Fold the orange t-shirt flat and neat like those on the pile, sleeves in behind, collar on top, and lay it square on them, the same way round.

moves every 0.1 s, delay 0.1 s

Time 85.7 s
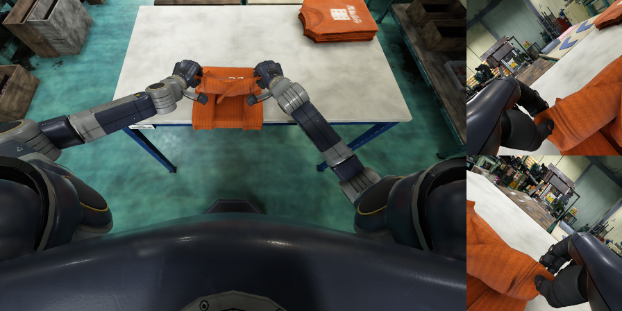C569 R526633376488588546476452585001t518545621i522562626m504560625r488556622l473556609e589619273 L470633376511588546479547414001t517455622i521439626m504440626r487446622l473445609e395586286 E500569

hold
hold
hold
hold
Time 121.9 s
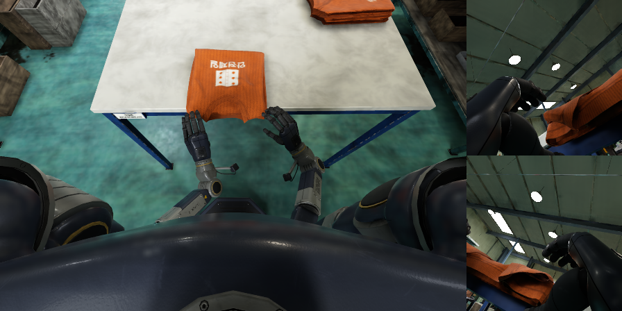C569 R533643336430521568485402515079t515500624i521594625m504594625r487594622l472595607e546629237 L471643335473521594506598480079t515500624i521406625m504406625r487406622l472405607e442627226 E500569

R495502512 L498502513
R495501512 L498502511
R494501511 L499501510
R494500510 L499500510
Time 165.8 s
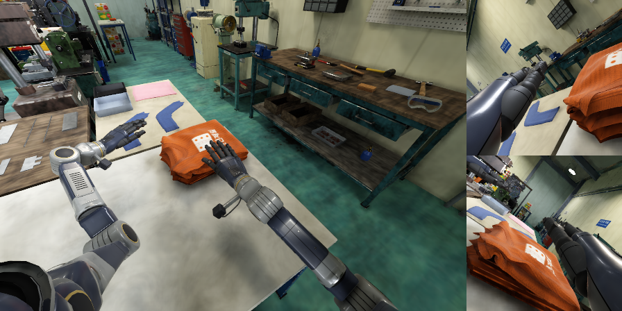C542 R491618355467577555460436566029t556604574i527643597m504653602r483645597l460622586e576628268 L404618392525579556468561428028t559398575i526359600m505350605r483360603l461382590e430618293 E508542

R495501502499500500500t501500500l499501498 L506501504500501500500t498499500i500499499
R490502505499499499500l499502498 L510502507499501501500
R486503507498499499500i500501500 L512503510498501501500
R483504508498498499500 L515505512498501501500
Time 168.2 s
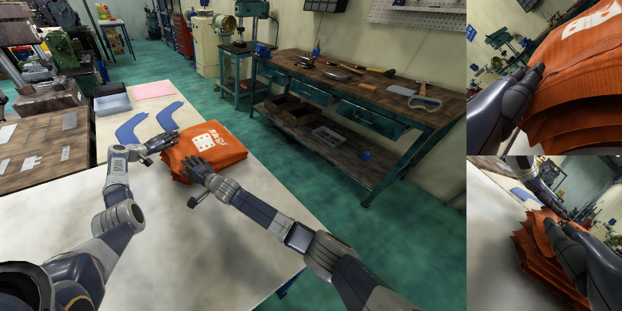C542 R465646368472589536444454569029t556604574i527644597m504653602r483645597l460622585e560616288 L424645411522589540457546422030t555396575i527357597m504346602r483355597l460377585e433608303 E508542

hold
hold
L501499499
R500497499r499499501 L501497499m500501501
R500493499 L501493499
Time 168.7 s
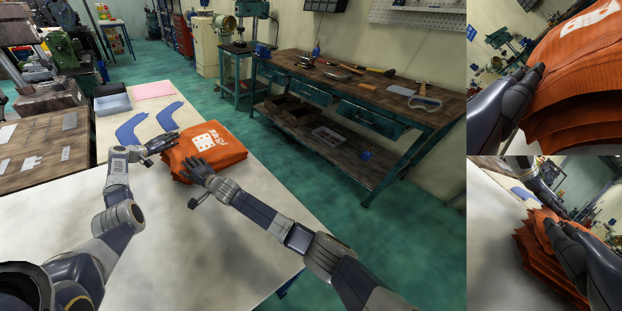C542 R465647368472589536444454569029t556604574i527644597m504653602r483645597l460623585e560616288 L424647411522589540457546422030t555396575i527357597m504346601r483355597l460377585e433608303 E508542

R501487499 L501489499
R501482499e504492508 L501486498
R501480499 L501482498
R501479499r501500500 L501481498
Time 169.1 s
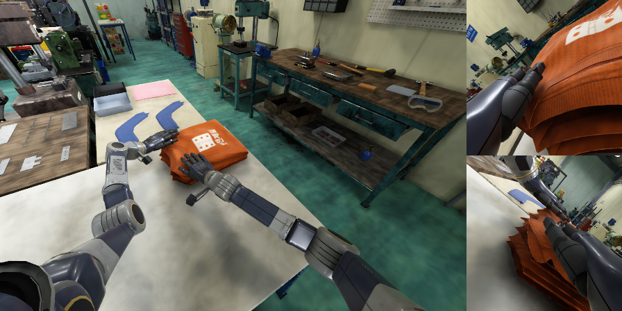C542 R465641368472589536444454569029t556604574i527643597m504653602r482645597l460623585e561614289 L424642411522589540457546422029t555396575i527357597m504347602r483355597l460377585e433609303 E508542

R503481500500501500500 L502480499
R508482503500504500500 L504481501499498500500
R515484507500506500500 L509483502499497501500
R523486512500506500500 L516484504499496501500
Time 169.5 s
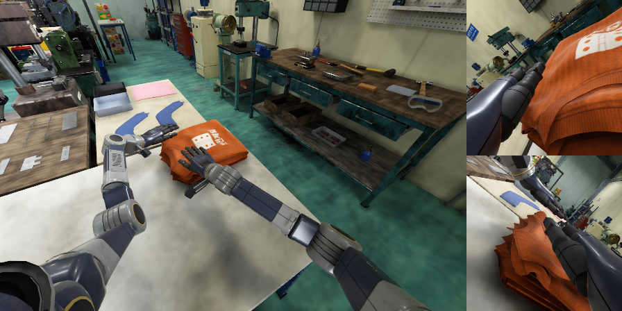C542 R468633369473589537447455572029t556604574i527643597m504653602r483645597l460623585e562612291 L425634412521589540458545421029t555396575i527357597m504347602r483355597l460377585e434609304 E508542

R528489515500505500500 L521487506499496501500
R530492515500504500500 L521489507499497501500
R527494514500504500500 L519491506499498500500
R521496511500503500500 L515493504500498500500
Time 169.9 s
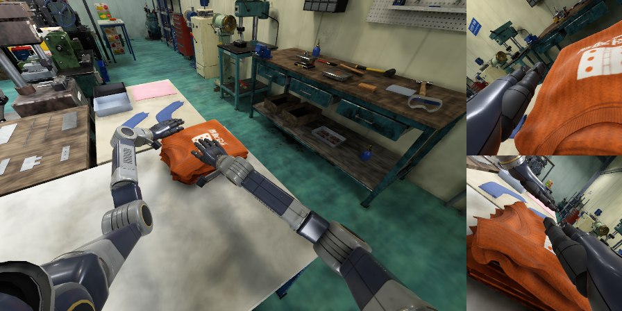C542 R479629376476589538453455576029t556604574i527643597m504653602r483645597l460623585e566611291 L433629415518590539462543418029t555396575i527357597m504347602r483355597l460377585e438609304 E508542

R513498506501502500500e507496502 L510495502
R506499502e504496502
Re500498501 L502498499500500500500
hold
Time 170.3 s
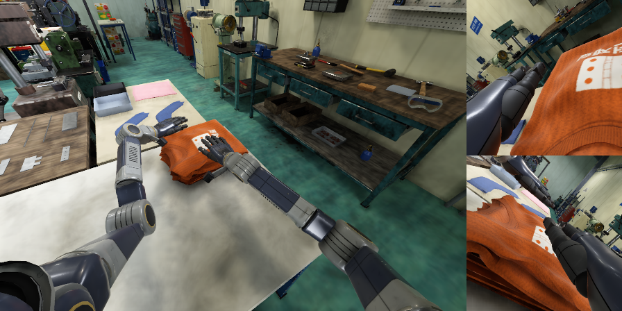C542 R484628379477589539455454576029t556604574i527643597m504653602r483645597l460623585e569610291 L436628416517590539463543418029t555396575i527357597m504347602r483355597l460377585e440610305 E508542

hold
hold
R501501500 L505500500
R501503501500501500500 L510501502500499500500
R500505502 L514503504
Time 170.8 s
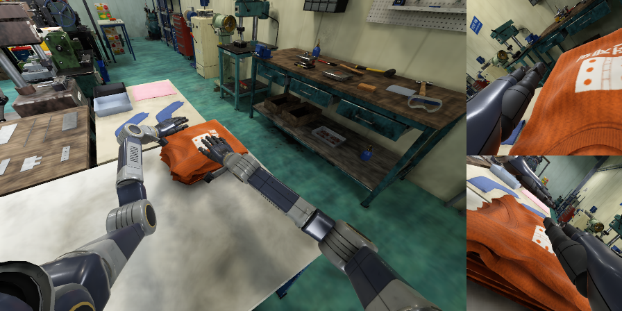C542 R484629380477589539455454577029t556604574i527643597m504653602r483645597l460623585e569610291 L438628417518590539463543418029t555396575i527357597m504347602r483355597l460377585e440609305 E508542

R500507502500501500500 L517504505499499501500
R500508503500502500500 L519505505499498501500
R500510503500503500500 L519506505
R501511502 L517509504500498500500
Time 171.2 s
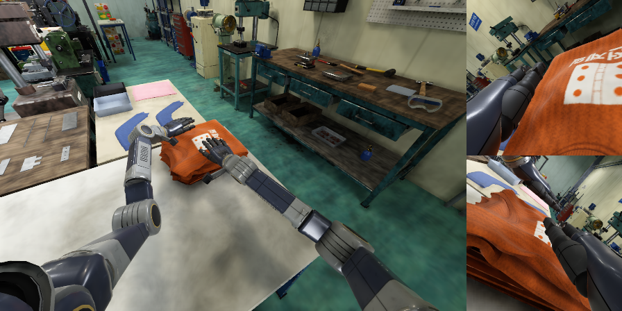C542 R484632381478589540456455578029t556604574i527643597m504653602r483645597l460623585e567611291 L444630419516591538465542416029t555396575i527357597m504347602r483355597l460377585e443609305 E508542

R501513500500502500500 L514510503500498500500
R501514499 L509512501
R500514499 L503513500500499501500
R500513499 L501515499
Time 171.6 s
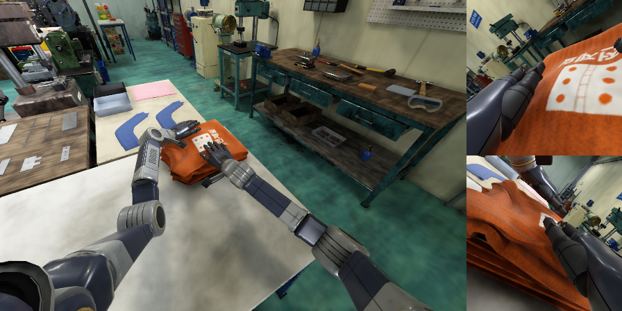C542 R484639382479589540458455579029t556604574i527643597m504653602r483645597l460623585e565613290 L449636421515591538466541415029t555396575i527357597m504347602r483355597l460377585e446610305 E508542

R501513499 L501515498
R501512499 L500514498
R501510499 L500512499
R500508499 L501510499
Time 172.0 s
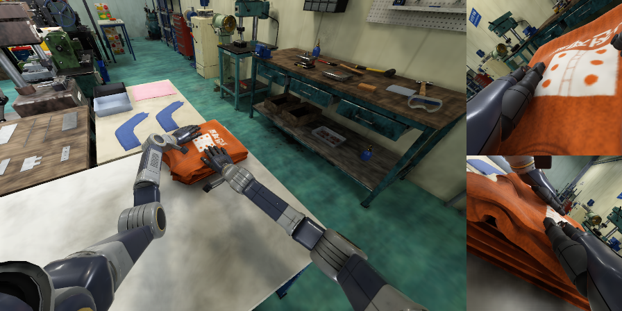C542 R483645382479589540458455579029t556604574i527643597m504653602r483645597l460623585e564615288 L449643421515591538467541415029t555396575i527357597m504347602r483355597l460377585e446611305 E508542

R500505499 L501506498
R501503499 L501503498
hold
hold
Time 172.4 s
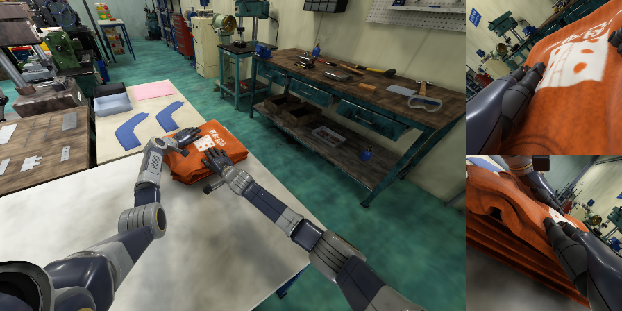C542 R483647382479589540458455579029t556604574i527643597m504653602r483645597l460623585e563616288 L450645421515591539467541415029t555396575i527357597m504347602r483355597l460377585e446611305 E508542

R501499499
R501497499 L500497499
R501493499t499500500 L500494499t500500499
R501490499 L501490499
R500488498 L501488498
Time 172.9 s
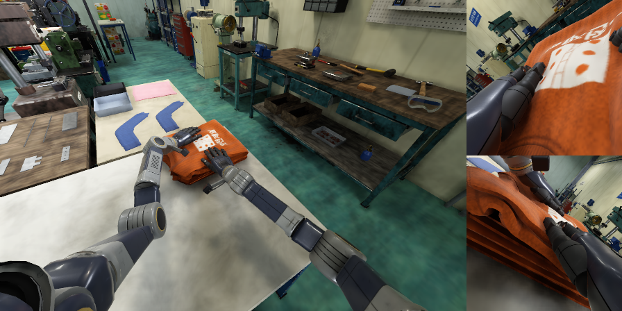C542 R484646382479589540458455579029t556604574i527644597m504653602r483645597l460623585e563615288 L449645421515591539467541415029t555396575i527357597m504347602r483355597l460377585e446611305 E508542

R500487498t501500500 L501486498t501500500
R501486499t501500500 L501486499
R501485500 L501486499500499500500
R502486501500501501500 L503486500
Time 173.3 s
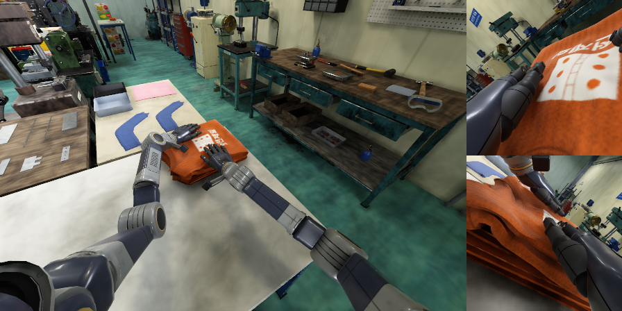C542 R484642382479589540458455579029t555604574i527643597m504653602r483645597l460623585e564614289 L449640421514591538467541415029t556396574i527357597m504347602r483355597l460377585e446611305 E508542

R510487506500503500500 L511487504500497500500
R519487512501505500500e506492506 L520486510500495500500
R526490517500506500500 L527490514500495500500
R530495520500505500500 L530493516500495500500
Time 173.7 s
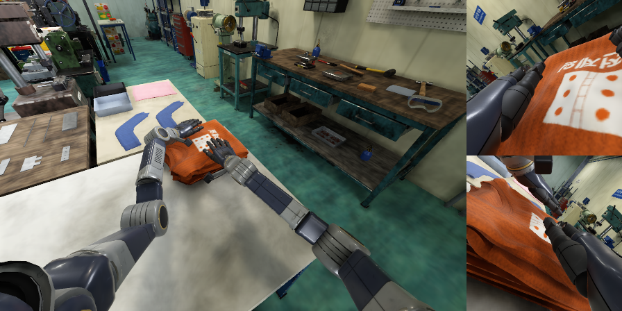C542 R486636384480589541461455580029t556604574i527643597m504653602r483645597l460623585e566612291 L453635423513591539470541414029t556396574i527357597m504347602r483355597l460377585e449609306 E508542

R530499522500505500500 L532499517500494500500
R530503521500505500500 L531503517501494500500
R523507516500504500500 L524506512501495500500
R515509510501504500500 L515508507501495501500
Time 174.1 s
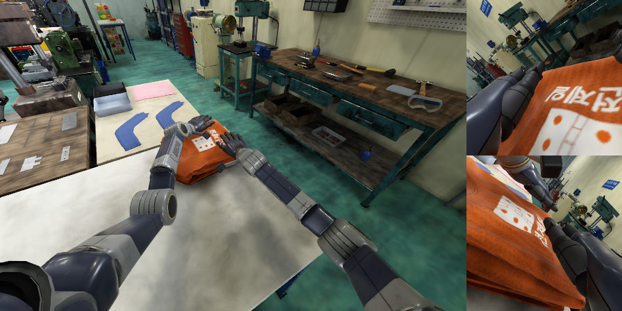C542 R499634394484589542468455583029t556604574i527643597m504653602r483645597l460623585e568609292 L465633431510591539478540411029t556396574i527357597m504347602r483355597l460377585e454602311 E508542

R506510504 L507509502
R501511500 L503510499
R500511498 L500511498
R500512498 L500511498
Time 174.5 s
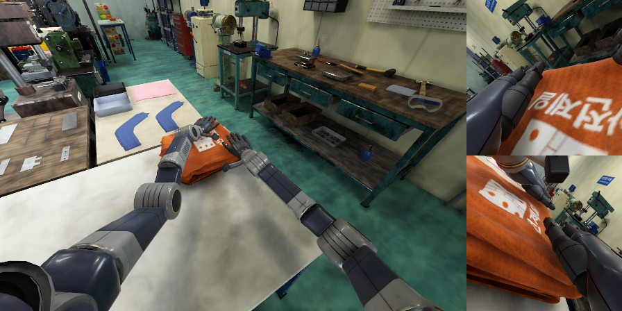C542 R504639398485589543471454584029t556604574i527643597m504653602r483645597l460623585e568610292 L471638435508591540482541411029t556396574i527357597m504347602r483355597l460377585e457599313 E508542

R500512499 L500510498
R501511499 L500509497
R501508499 L500507497
R500506499 L500505497
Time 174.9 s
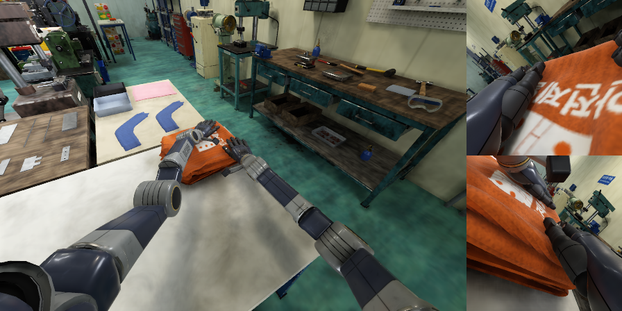C542 R504645398485589543471454584029t556604574i527643597m504653602r483645597l460623585e566612291 L471643435508591540482541411029t556396574i527357597m504347602r483355597l460377585e457597314 E508542

R500503498 L500502497
hold
hold
hold
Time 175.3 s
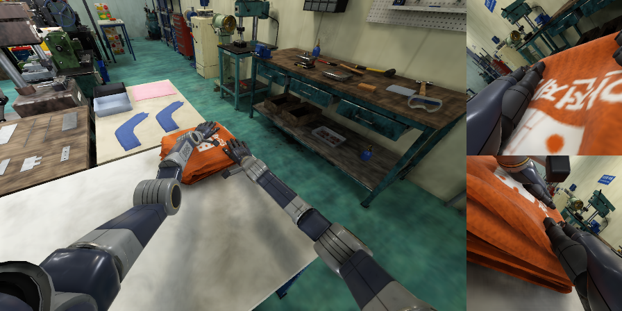C542 R504647398485589543471454584029t556604574i527643597m504653602r483645597l460623585e566612290 L470645435508591541482541411029t556396574i527357597m504347602r483355597l460377585e457597314 E508542

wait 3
L500499496
R499499499
hold
hold
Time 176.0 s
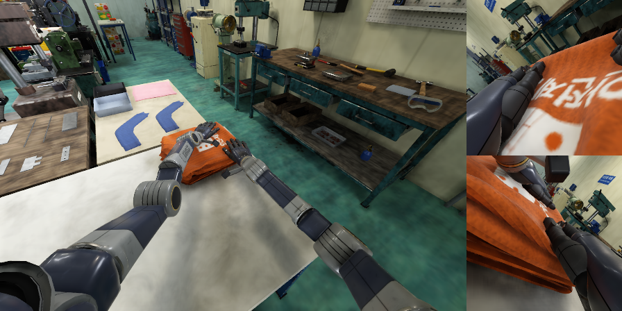C542 R504647398486589543471454584029t556604574i527643597m504653602r483645597l460623585e566612290 L470645434508591540482541411029t556396574i527356597m504347602r483355597l460377585e457597314 E508542

Li501500500
hold
R501497498 L500496497
R501494498 L500493497
R500491499 L500492497
R500489499 L501490497i499500500
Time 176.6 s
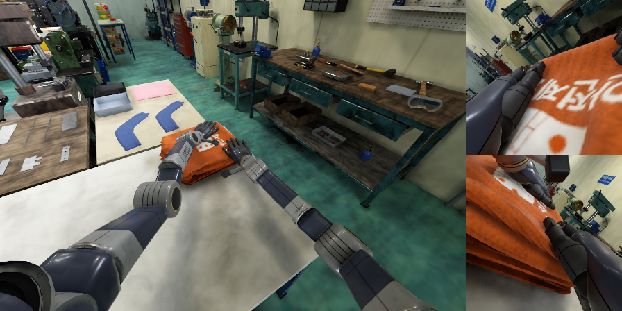C542 R504646398485589543471454584029t556604574i527643597m504653602r483645597l460623585e566612290 L470644434508591541482541411029t556396574i527356597m504347602r483355597l460377585e457598313 E508542

R501488499 L501488497
R501486499 L500486497
R501485499e504492506 L500485498
R500484499 L500484498
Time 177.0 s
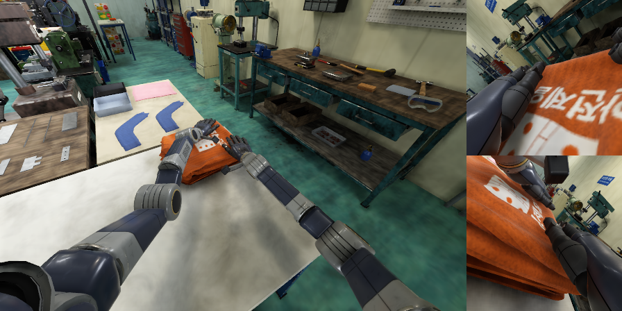C542 R504641398486589543471454584029t556604574i527643597m504653602r483645597l460623585e567611291 L470640434508591540482541411029t556396574i526356597m504347602r483355597l460377585e457600312 E508542

R500485498 L500483498
R500485497500499500500 L498484496500501500500
R501485494 L492483492500502499500
R502484490500498500500 L485483486500503499500
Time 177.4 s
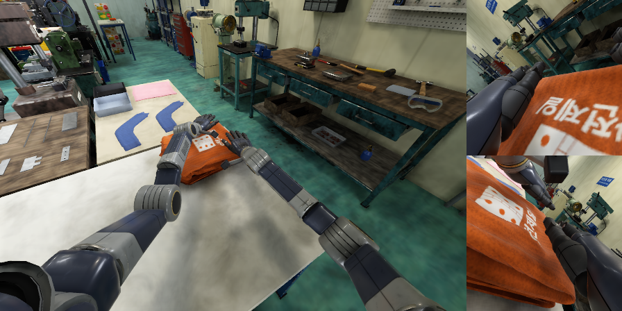C542 R504634398485589543471454584029t556604574i527643597m504653602r483645597l460623585e569608293 L470633434508591540482541411029t556396574i526356597m504347602r483355597l460377585e456600312 E508542

R502485484500497500500 L477482479501504500500
R503485480 L471483473501504500500
R503486477500498500500 L467484471500504500500
R502487476500497500500 L465485470500504500500
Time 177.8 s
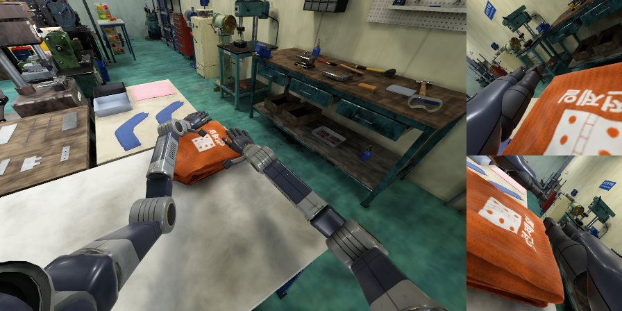C542 R505629393484589543468454583029t556604574i527643597m504653602r483645597l460623585e573610290 L462627427510591541478542412029t556396574i526356597m504347602r483355597l460377585e452609307 E508542

R502490476500497500500 L466487472500505499500
R501491477500497501500e511504492 L467489474500505499500
R500492477500497501500 L468489475500505500500
R500492477500497500500 L468490476499505500500
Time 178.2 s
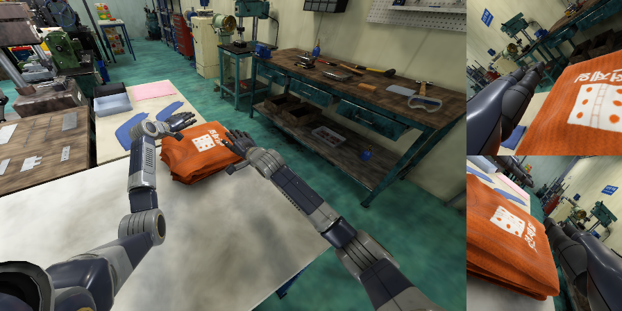C542 R506623382482589543465454581029t556604574i527643597m504653602r483645597l460623585e579613286 L446620413513590541471543414029t556396574i526356597m504347602r483355597l460377585e445615301 E508542

R500493477501496500500 L468491476499505500500
R499494478501496501500 L468491476500505500500
R498495478501497501500 L469492477500504500500
R497495478501497500500 L470493479499504500500
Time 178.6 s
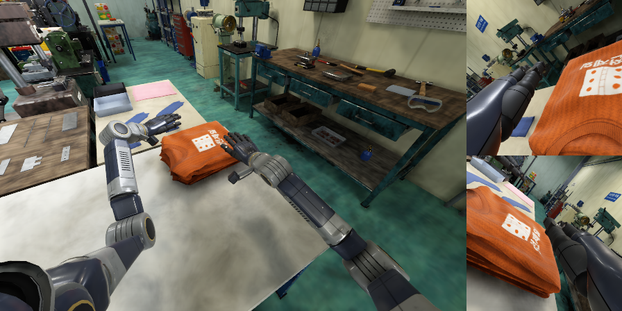C542 R506620373479588543462452579029t556604574i527643597m504653602r483645597l460623585e582617281 L434617404516590540465543416029t556396574i526356597m504347602r483355597l460377585e439616299 E508542

R497496479500497500500 L472494480499504500500
R498496481500498500500 L474494481500504500500
R498497482501498500500e504504494 L476496482500503500500
R498498483501498501500 L478497483500503500500
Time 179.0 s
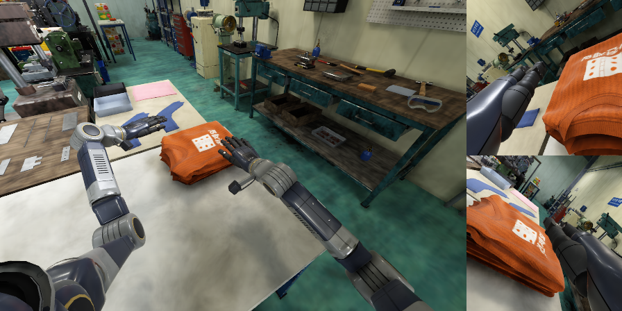C542 R504619363477587543458451577029t556604574i527643597m504653602r483645597l460623585e583620277 L420614394518590539460543419029t556396574i526356597m504347602r483355597l460377585e432615297 E508542

R498498485500498501500 L481497486
R498498487500498500500 L483497488500502500500
R498499489 L487498490499502500500
R499500491500499500500 L490498492
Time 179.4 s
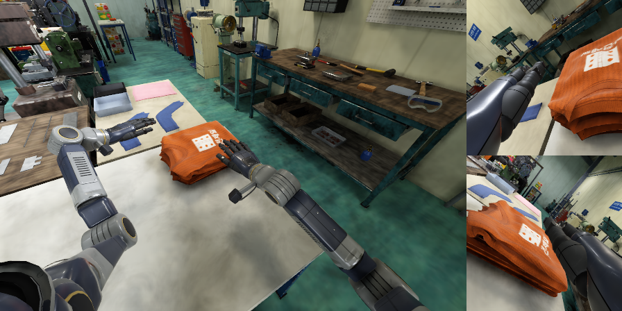C542 R503617357475587543456450575029t556604574i527643597m504653602r483645597l460623585e584621274 L411613388520590538457543421029t556396574i526356597m504347602r483355597l460377585e428614296 E508542

L495498495500501500500
hold
hold
L501499499
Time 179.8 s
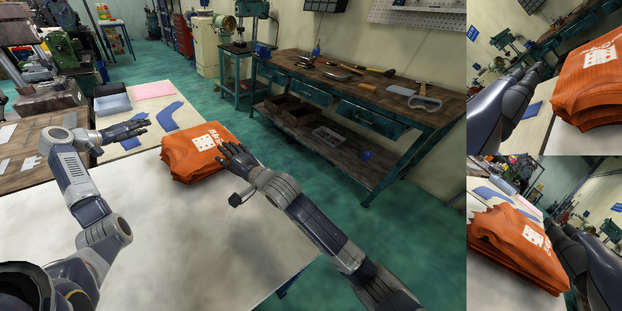C542 R502618355475587543456450574029t556604574i527643597m504653602r483645597l460623585e584622273 L408613386521590537456543421029t556396574i526356597m504347602r483355597l460377585e426613296 E508542

hold
hold
L501499500
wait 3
R504498497 L500497495
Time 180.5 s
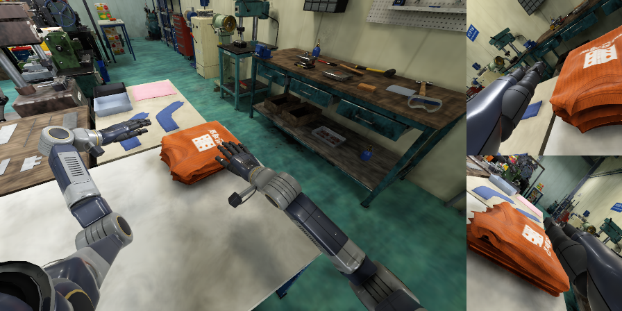C542 R502618355475587543456450574029t556604574i527643597m504653602r483645597l460623585e584622273 L408613386521591537456542421029t556396574i526356597m504347602r483355597l460377585e426613296 E508542

R507496496500501500500 L499495490500499500500
R510493494500503500500 L497492484500498500500
R513491493500503500500 L496490480500498500500
R516491493499503500500 L495489477500498500500
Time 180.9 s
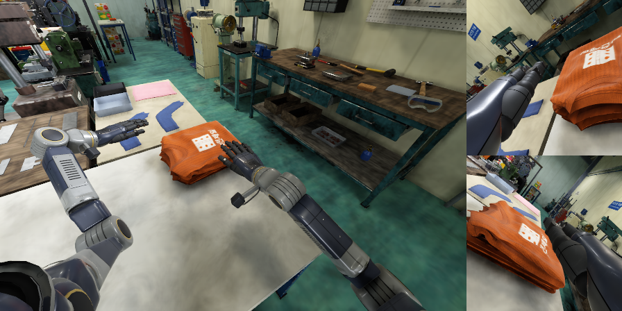C542 R506616354476587544458450576029t556604574i527643597m504653602r483645597l460623585e585623272 L407610381520591537457542420029t556396574i526356597m504347602r483355597l460377585e426614295 E508542

R518490492499504500500 L494488474500497500500
R520489491500505500500 L493487472500497500500
R521488491499505500500e508498496 L493485470500497500500
R521487490499504499500 L493485469500497500500
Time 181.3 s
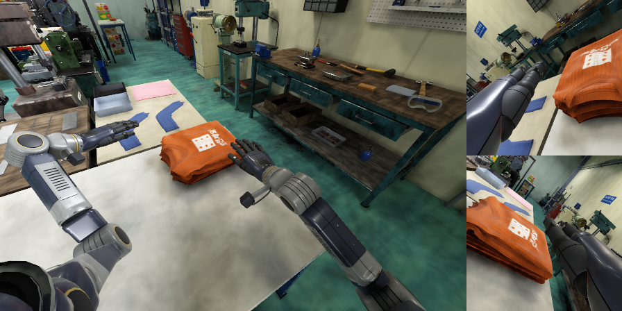C542 R514611351479587544463451579029t556604574i527643597m504653602r483645597l460623585e587624269 L403605370518590539461543419029t556396574i526356597m504347602r483355597l460377585e425617291 E508542

R521488490499504499500 L494486470500497500500
R520489491499505500500 L494487471499497499500
R518489492499505500500 L494487473499498499500
R516490493499504499500 L494488476500498500500
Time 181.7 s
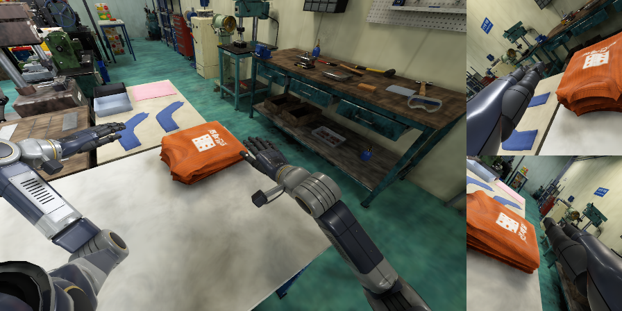C542 R523606347482588545468452582029t556604574i527643597m504653602r483645597l460623585e590623267 L401600357517590539465543417029t556396574i526356597m504347602r483355597l460377585e424619288 E508542

R514492493500503499500 L495490480500498500500
R512494495500502500500 L497492484
R509495496500501500500 L498494488500499500500e493500495
L499496493e495501495
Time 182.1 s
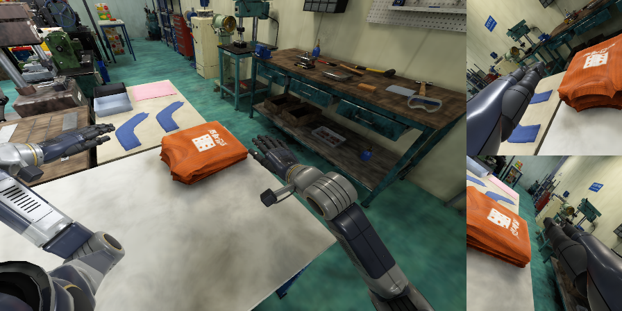C542 R528603345484588545471452583029t556604574i527643597m504653602r483645597l460623585e591623266 L398596349516590540467543416029t556396574i526356597m504347602r483355597l460377585e422619287 E508542

hold
hold
R501499499
R501499499500501500500
Rt510493504i499495505m500498502
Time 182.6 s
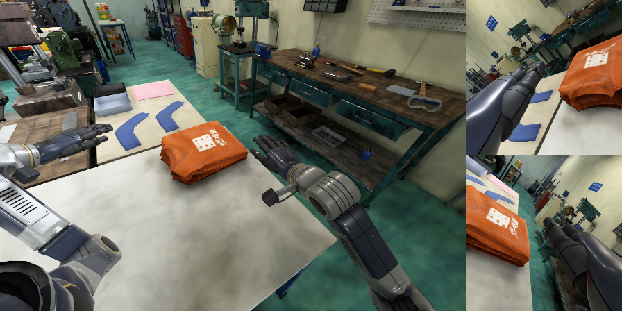C542 R529603345485588545471453583029t556604574i527643597m504653602r483645597l460623585e592623266 L398595348515590540468543416029t556396574i526356597m504347602r483355597l460377585e421619286 E508542

R500499498500500500500t522468520i497487513m500488511r501495506l501499502
Rt514438539i495472523m500474519r502484514l504495507
Rt481414545i495470521m500468517r503478517l507489512
R501500499t443412532i497479513m500470513r503475516l510483515
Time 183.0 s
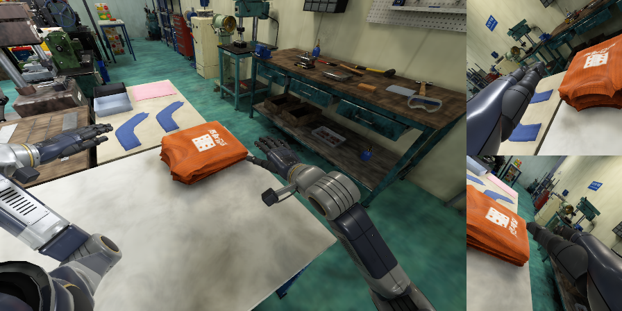C542 R529603345485588545472453584044t576577592i524631610m504641613r484639604l461621587e592622266 L398595348515590540467543416029t556396574i526356597m504347602r483355597l460377585e421619286 E508542

Ri499487506m499481506r503483509l508489510
Rt469473501m500487503r502484506
Rt490488497r501490503l502497502
Rt494495499m500496500
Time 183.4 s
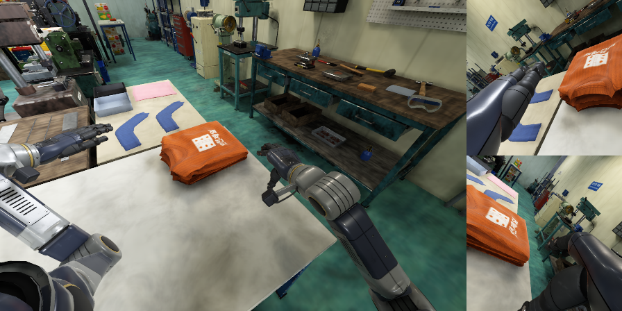C542 R529603345485588545472453583096t522492625i521607624m504610625r487613619l471606601e592623266 L398595348515590540467543416029t556396574i526356597m504347602r483355597l460377585e421619286 E508542

Rr500498501 Lt510508504i499505505m500502502
Lt522532521i498515515m500512511r501506506l501501501
Lt514562538i496524520m500526517r502516514l503505506
Rt499500500 Lt481586546i496532522m500538519r503522517l507511512
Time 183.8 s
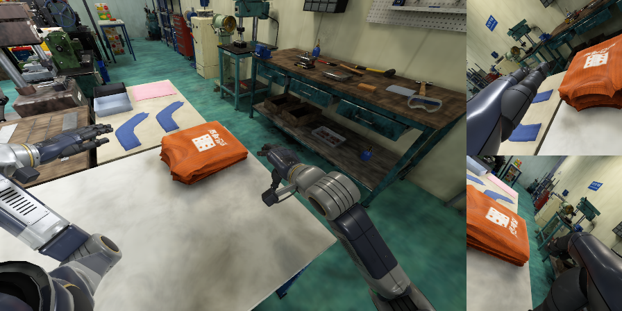C542 R529603345485588545472453583096t516488623i521606624m504606625r488607621l473603603e592623266 L398595348515590540467543416033t566404579i526362602m504350606r483356598l460377586e421619286 E508542

Lt446584532i497523513m500531511r504524515l509512512
Lt449558514i498515507m500521506r503517509l508513511
Lt465530500r502514506l505508506
Lt486514497r501510504l503505504
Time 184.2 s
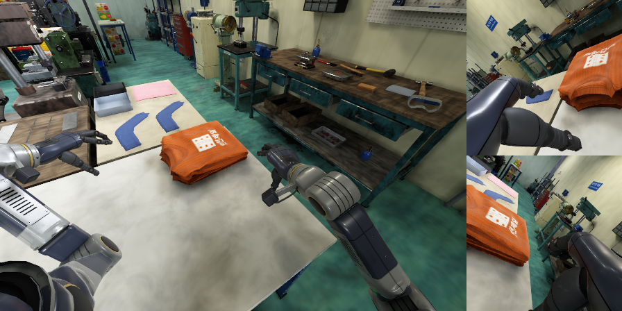C542 R529603345485588545472453583096t515488623i521606624m504606625r488607621l473603603e592623266 L398595348515590540467543416092t531499626i521395624m505389624r487383618l469390598e421619286 E508542

Lt492506498
hold
hold
hold
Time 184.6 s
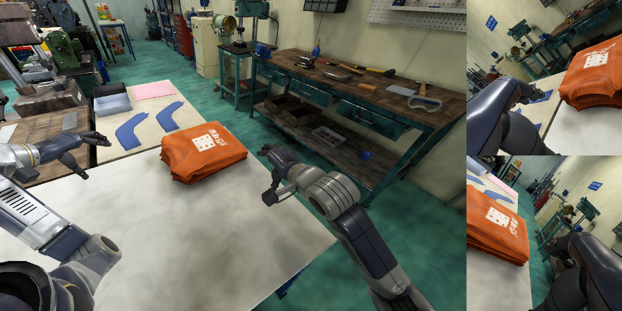C542 R529603345485588545472453583096t515488623i521606624m504606625r488607621l473603603e592623266 L398595348515590540467543416096t517512623i521399626m505393625r488393621l472396603e421619286 E508542

hold
hold
hold
hold
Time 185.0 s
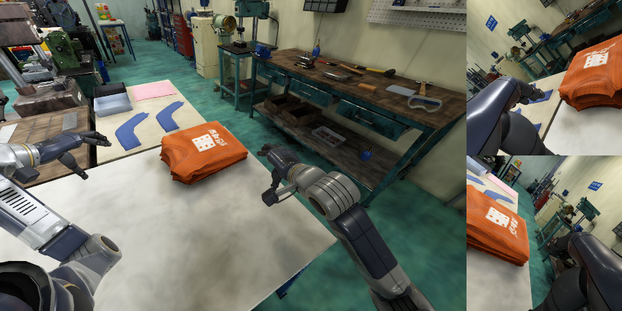C542 R529603345485588545472453583096t515488623i521606624m504606625r488607621l473603603e592623266 L398595348515590540467543416096t515512623i521399626m505393625r488393621l473397603e421619286 E508542

hold
hold
hold
hold
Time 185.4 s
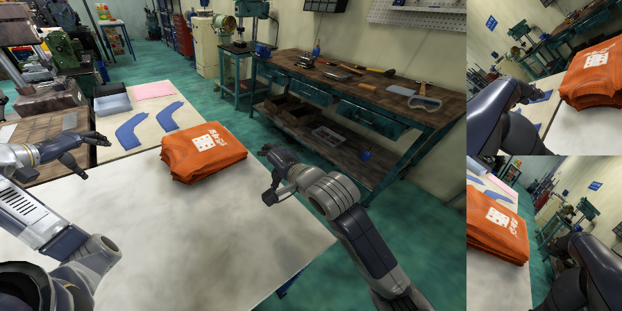C542 R529603345485588545472453583096t515488623i521606624m504606625r488607621l473603603e592623266 L398595348515590540467543416096t515512623i521399626m505393625r488393621l473397603e421619286 E508542

done
